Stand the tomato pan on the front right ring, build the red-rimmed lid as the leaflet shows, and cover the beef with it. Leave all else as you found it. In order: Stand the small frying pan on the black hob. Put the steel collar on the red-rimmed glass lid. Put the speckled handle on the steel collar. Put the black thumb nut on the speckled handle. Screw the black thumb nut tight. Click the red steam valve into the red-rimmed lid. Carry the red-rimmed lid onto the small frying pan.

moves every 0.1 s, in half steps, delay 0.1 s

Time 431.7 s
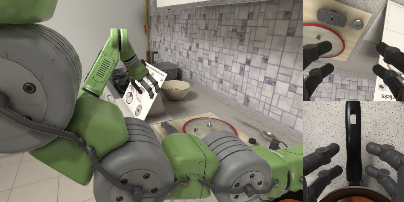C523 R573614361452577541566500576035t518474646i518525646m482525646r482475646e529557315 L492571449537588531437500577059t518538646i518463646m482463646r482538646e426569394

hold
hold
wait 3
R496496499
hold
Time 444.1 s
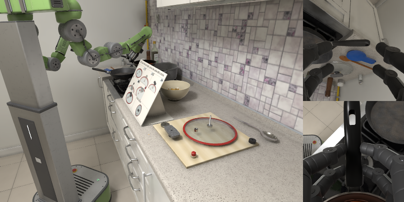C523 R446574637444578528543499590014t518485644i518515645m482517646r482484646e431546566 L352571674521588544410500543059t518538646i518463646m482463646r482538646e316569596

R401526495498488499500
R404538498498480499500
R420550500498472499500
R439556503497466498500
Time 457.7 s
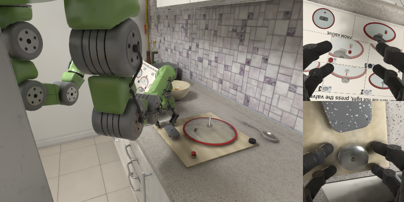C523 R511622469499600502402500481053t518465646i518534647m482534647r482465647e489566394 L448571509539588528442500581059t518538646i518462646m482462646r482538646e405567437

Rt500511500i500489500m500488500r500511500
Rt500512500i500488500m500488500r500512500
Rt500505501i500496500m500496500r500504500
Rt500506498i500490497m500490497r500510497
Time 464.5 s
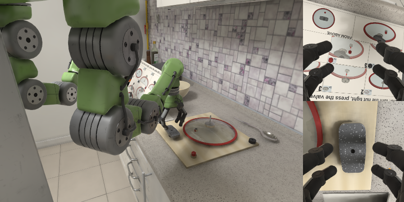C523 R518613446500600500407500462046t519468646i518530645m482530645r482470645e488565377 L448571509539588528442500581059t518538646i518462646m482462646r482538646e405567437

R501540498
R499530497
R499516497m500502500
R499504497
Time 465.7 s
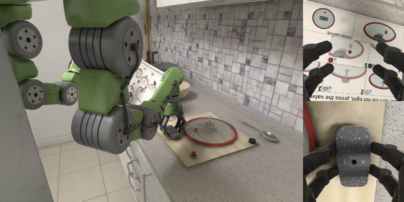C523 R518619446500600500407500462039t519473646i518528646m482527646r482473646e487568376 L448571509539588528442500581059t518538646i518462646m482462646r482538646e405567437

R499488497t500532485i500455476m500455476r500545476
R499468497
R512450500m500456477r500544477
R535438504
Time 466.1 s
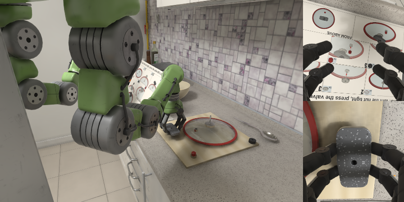C523 R519614446500600500407500462037t519474645i518527646m482527646r482474646e488566377 L448571509539588528442500581059t518538646i518462646m482462646r482538646e405567437

R559434507500502500500m500455476
R575438510
R584446511
R589448511
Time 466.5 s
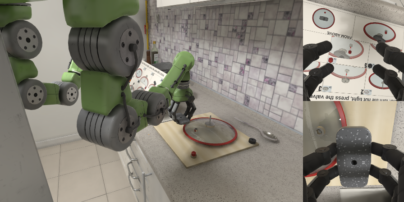C523 R533601449500600500407500463037t519474645i518527646m482527646r482474646e496557384 L448571509539588528442500581059t518538646i518462646m482462646r482538646e405567437

R587456510501502498500
R584468511
R583482510
R580494511
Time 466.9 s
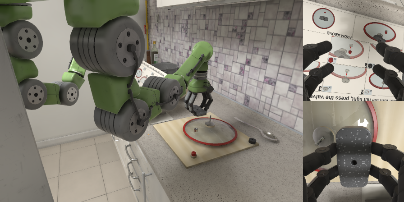C523 R552595451500600500407500464037t519474645i518527646m482527646r482474646e507549391 L448571509539588528442500581059t518538646i518462646m482462646r482538646e405567437

R569500509
R552502506
R531500502
R512500500
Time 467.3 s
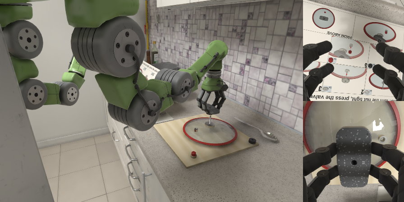C523 R564595453500600500407500464037t519474645i518527646m482527646r482474646e514547395 L448571509539588528442500581059t518538646i518462646m482462646r482538646e405567437

hold
hold
hold
hold
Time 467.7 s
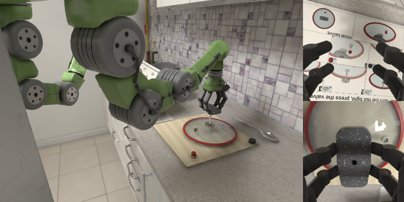C523 R564595453500600500407500464037t519474645i518527646m482527646r482474646e514547395 L448571509539588528442500581059t518538646i518462646m482462646r482538646e405567437

hold
hold
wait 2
R497508498500498500500
R497520498500496500500
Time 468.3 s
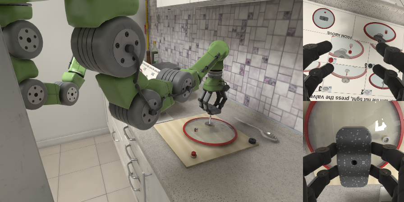C523 R564595453500600500407500464037t519474645i518527646m482527646r482474646e514547395 L448571509539588528442500581059t518538646i518462646m482462646r482538646e405567437

R498526499
R498526499
R498534499
R499540497t499530487
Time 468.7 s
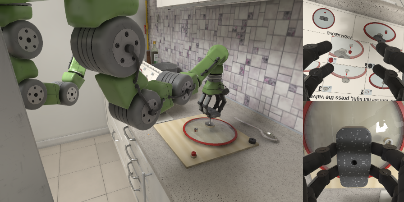C523 R563601453500600500407500462037t519474645i518527646m482527646r482474646e514551395 L448571509539588528442500581059t518538646i518462646m482462646r482538646e405567437

R499536497
R498528496
Re502490501
Re502484504
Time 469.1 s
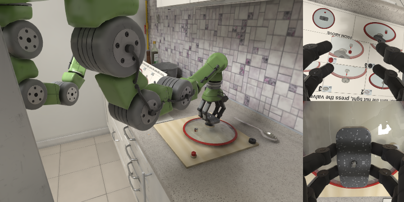C523 R564609453500600500407500462037t518474646i518527646m482527646r482474646e513553394 L448571509539588528442500581059t518538646i518462646m482462646r482538646e405567437

R499498497
hold
Rt500524491i500464485m500464484r500535485
Rt500508498i500487497m500487497r500513497
Rt500499500i500500501m500500501r500500501
Rt500499500i500501500m500501500r500499500
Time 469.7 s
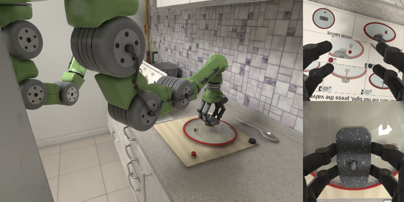C523 R564609453500600500407500462039t518473646i518528646m482528646r482473646e513553394 L448571509539588528442500581059t518538646i518462646m482462646r482538646e405567437

R498496499t500499500i500501500m500501500r500499500
R498478499t500499499i500502499m500501499r500499499
R502456497500498500500t500495500i500505500m500505500r500495500
R513438489500492500500t500493501i500507500m500507500r500493500
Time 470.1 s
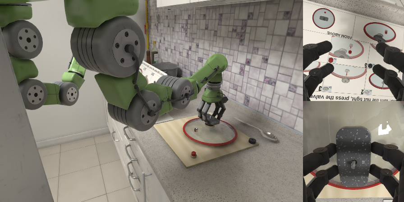C523 R564606453500600500407500462044t518471646i518531646m482530646r482471646e514551394 L448571509539588528442500581059t518538646i518462646m482462646r482538646e405567437

R527438479500484500500t500494501i500505500m500505500
R554460460499468502500i500502500
R578488444499454502500
R590508440500450500500
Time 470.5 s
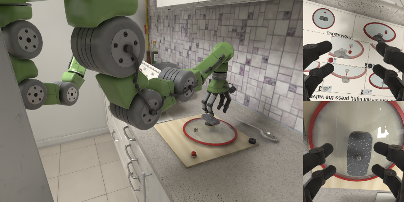C523 R572596448500600500415500447056t518464647i518536647m482536647r482464646e520544393 L448571509539588528442500581059t518538646i518462646m482462646r482538646e405567437

R587518440500450500500
R581528443500452500500
R573536448501456498500e546506486
R564542455501460498500
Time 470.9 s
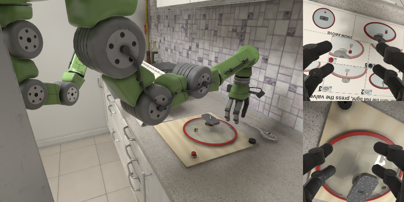C523 R588600437499600500436499423056t518464647i518536647m482536646r482464646e528541390 L448571509539588528442500581059t518538646i518462646m482462646r482538646e405567437

R556544461501466498500
R544536470501474498500
R528528477501482498500
R513512487501490498500
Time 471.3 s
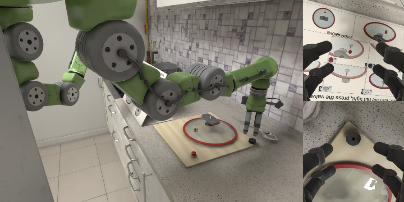C523 R601610429499600500458499409056t518464647i518536647m482536646r482464646e537542388 L448571509539588528442500581059t518538646i518462646m482462646r482538646e405567437

hold
R498496499
hold
hold
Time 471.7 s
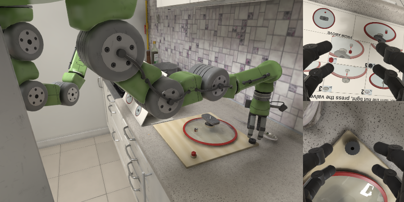C523 R603611428499600500461500408056t518464647i518536647m482536646r482464646e537542387 L448571509539588528442500581059t518538646i518462646m482462646r482538646e405567437

hold
hold
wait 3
R496508500t500506500i500494500m500495500r500505500
R496520500499500497500t500511500i500489500m500489500r500511500
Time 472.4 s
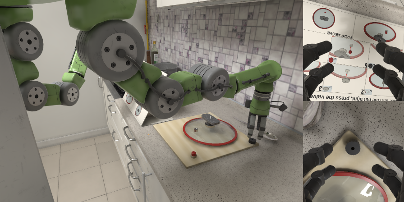C523 R603612428499600500461500408054t518465647i518535647m482535646r482465646e537542387 L448571509539588528442500581059t518538646i518462646m482462646r482538646e405567437

R497528498t500512500i500488500m500488500r500512500
R498528499t500510500i500489500m500488500r500512500
R498526499t500508498i500488497m500489497r500511497
R498522499t500502500i500499500m500499500r500501500
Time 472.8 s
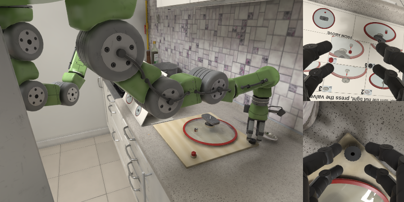C523 R603618428500600500461500408026t518479646i518521646m482521646r482479646e537545388 L448571509539588528442500581059t518538646i518462646m482462646r482538646e405567437

R497518498t500503499i500496499m500496499r500504499
R497514498t500513495i500482493m500481493r500519493
R497508498t500500501i500500501m500500501r500500501
R498502499t500496502
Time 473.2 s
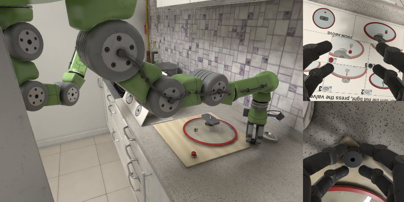C523 R603621428500600500461500408007t518487644i518510643m482510643r482490643e537546388 L448571509539588528442500581059t518538646i518462646m482462646r482538646e405567437

hold
hold
Rt500503500i500498500m500498500r500502500
Rt500505500i500495500m500495500r500505500
Rt500505500
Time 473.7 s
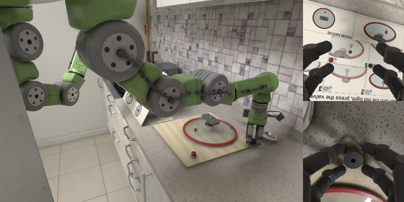C523 R603622428500600500461500408020t518482647i518518647m482518646r482482646e537546388 L448571509539588528442500581059t518538646i518462646m482462646r482538646e405567437

Rt500505500i500495500m500495500r500504500
Rt500505500i500495500m500495500r500505500
Rt500504500i500495500m500495500
Rt500501500i500498500m500499500r500501500
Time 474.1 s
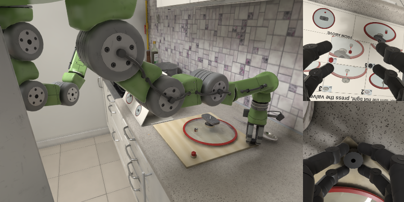C523 R603621428500600500461500408008t518489647i518512647m482512647r482487647e537546388 L448571509539588528442500581059t518538646i518462646m482462646r482538646e405567437

Rt500505498i500492497m500492497r500508497
Rt500512495i500484493m500484493r500516493
Rt500517492i500477488m500476488r500523488
R497492498m500480489
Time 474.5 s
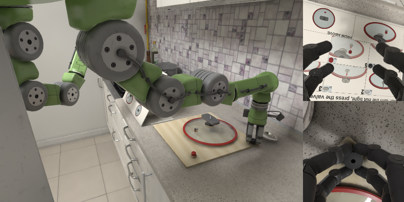C523 R603622428500600500461500408000t518492645i518507645m482507645r482492645e537546388 L448571509539588528442500581059t518538646i518462646m482462646r482538646e405567437

R496472500t500510495i500485492m500485492r500514493
R492450502501492498500t500507497i500489495m500489495r500510496
R473438514500462500500t499505498i500492497m500492497r500508498
R452438525500430500500t499504498i500494498m500494498r500506498e470494508
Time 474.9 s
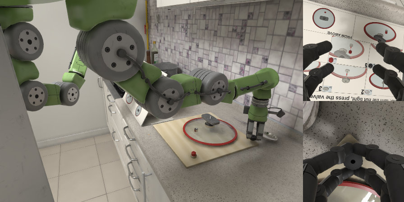C523 R602615429501600500466501406000t519494645i518505645m482505645r482494645e535544387 L448571509539588528442500581059t518538646i518462646m482462646r482538646e405567437

R440444534500412500500t499503499i500496499m500496499r500504499e463504511
R435452538498404499500t500502499i500498499m500497499r500502499
R434456540497402501500t500501500i500499500m500498499r500501500
R434458540499402502500m500499499e467488515
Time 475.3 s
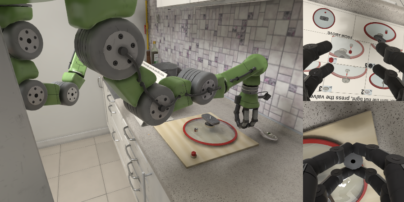C523 R592605435501600501519500402000t519493646i518506645m482507646r482494645e529545389 L448571509539588528442500581059t518538646i518462646m482462646r482538646e405567437

R430462542499402502500t499500500i500501500r500501500
R424470545499406502500m500499500r500499500
R420482548499416502500i500501500m500499500
R423494547500430500500t499499500m500500501
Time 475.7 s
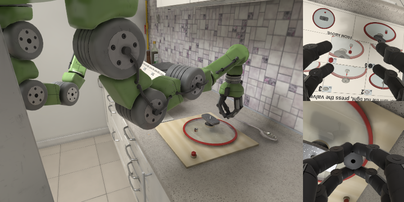C523 R575597446501600500583500444000t519493646i518507645m482507646r482493645e518542392 L448571509539588528442500581059t518538646i518462646m482462646r482538646e405567437

R437502539500448500500
R453502528499464502500m500501500e482510515
R474500512499480502500e492512509 Le501500505
R492500502i500501501
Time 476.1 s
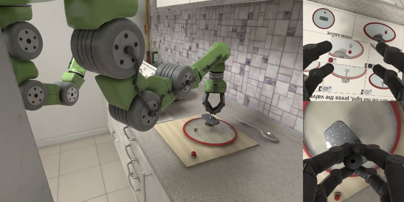C523 R564597453501600500597499475000t519492646i518507645m482507646r482493645e513543394 L448571509539588528442500581059t518538646i518462646m482462646r482538646e405567437

hold
R499500497r500499501
hold
hold
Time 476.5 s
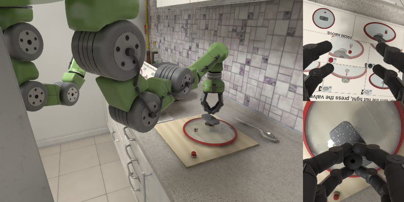C523 R563597453500600500597500477000t519492646i518507646m482508646r482492646e513543394 L448571509539588528442500581059t518538646i518462646m482462646r482538646e405567437

R499508497502500501500t500501500m500499500
R501518498
R501520498
R500516500
